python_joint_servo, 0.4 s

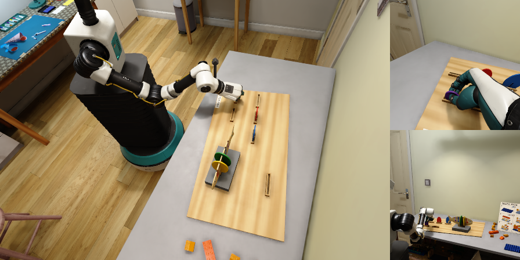R joints 47 -2 89 11 -79 28, 687 -151 66, 17 47 -86, 96 -26 5, 0, tips 15 38 124, 23 53 124, 6 53 126, -10 40 63, -21 39 57. Torso joints 219. Base. Camera 642 -863 864, -15 52 -84, 99 7 -14
arm.servo_j([0.816, -0.040, 1.547, 0.184, -1.382, 0.487])
arm.gripper.move(0.000)
arm.move_thumb(0.015, 0.038, 0.124)
arm.move_index(0.023, 0.053, 0.124)
arm.move_middle(0.006, 0.053, 0.126)
arm.move_ring(-0.010, 0.040, 0.063)
arm.move_little(-0.021, 0.039, 0.057)
torso.move(0.219)
base.move(0.000, 0.000, 0.000)

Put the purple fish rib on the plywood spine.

arm.servo_j([0.851, -0.039, 1.566, 0.183, -1.435, 0.499])
arm.move_thumb(0.017, 0.056, 0.117)
arm.move_index(0.021, 0.046, 0.122)
arm.move_middle(0.005, 0.042, 0.120)
arm.move_ring(-0.010, 0.040, 0.058)
arm.move_little(-0.021, 0.039, 0.053)
